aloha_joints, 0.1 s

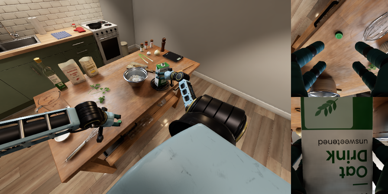R joints -8 26 44 92 56 -45 -124, 482 -622 139, 88 -23 -42, 25 97 0, 88, tips 19 -55 131, 19 49 132, -19 48 131, -19 -59 133. L joints 104 7 -113 107 -101 54 150, 398 -90 150, 24 -24 -94, 70 71 0, 45, tips 18 31 131, 19 -31 131, -19 -30 131, -19 30 131. Torso joints 838. Camera 108 -57 633, 45 -45 -77, -71 -71 0
[1.808, 0.129, -1.980, 1.865, -1.770, 0.943, 2.621, 0.41, 0.018, 0.031, 0.131, 0.019, -0.031, 0.131, -0.019, -0.030, 0.131, -0.019, 0.030, 0.131, -0.140, 0.450, 0.763, 1.610, 0.979, -0.779, -2.161, 0.79, 0.019, -0.055, 0.131, 0.019, 0.049, 0.132, -0.019, 0.048, 0.131, -0.019, -0.059, 0.133, 0.838]

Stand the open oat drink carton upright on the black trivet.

[1.807, 0.128, -1.980, 1.864, -1.769, 0.943, 2.620, 0.40, 0.018, 0.031, 0.131, 0.019, -0.031, 0.131, -0.019, -0.030, 0.131, -0.019, 0.030, 0.131, -0.140, 0.449, 0.762, 1.609, 0.980, -0.778, -2.163, 0.82, 0.019, -0.057, 0.131, 0.019, 0.051, 0.132, -0.019, 0.050, 0.131, -0.019, -0.059, 0.134, 0.838]
